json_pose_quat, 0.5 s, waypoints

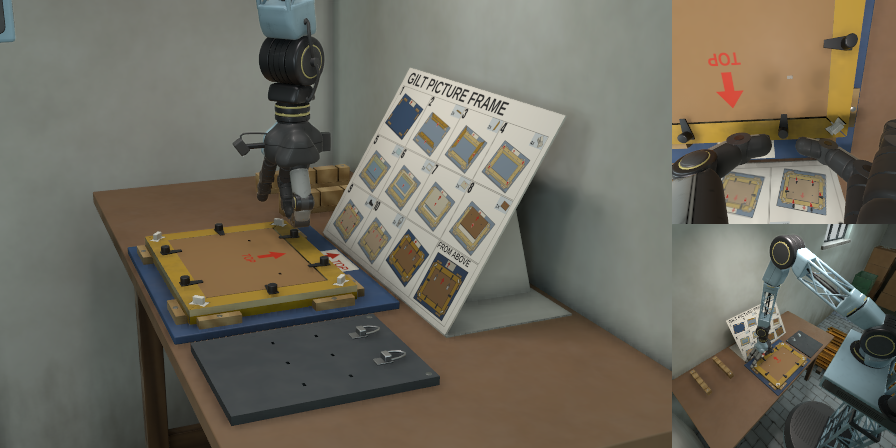R 623 54 57, 0 0 -100, 18 98 0, 28, tips 0 -27 158, 30 125 157, 0 24 160, -30 124 157. Base. Camera 26 -1308 538, 42 85 -31, 90 -45 0
{"arm": {"position": [0.623, 0.054, 0.057], "rotation": [0.000, 0.092, 0.996, 0.000], "gripper": 0.028, "thumb": [0.000, -0.027, 0.158], "index": [0.030, 0.125, 0.157], "middle": [0.000, 0.024, 0.160], "ring": [-0.030, 0.124, 0.157]}, "base": [0.000, 0.000, 0.000]}

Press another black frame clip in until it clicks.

{"arm": {"position": [0.623, 0.054, 0.040], "rotation": [0.000, 0.088, 0.996, 0.000], "middle": [0.000, 0.024, 0.161], "ring": [-0.030, 0.125, 0.156]}}
